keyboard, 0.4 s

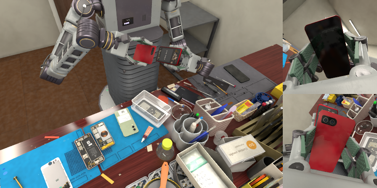R 13 433 616, 82 50 26, -27 75 -60, 71. L 143 480 658, -82 -51 -27, 26 -75 60, 71. Camera 1505, 1 74 67, 100 -1 0

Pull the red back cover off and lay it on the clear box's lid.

R> x10 L> d12 w3 x10
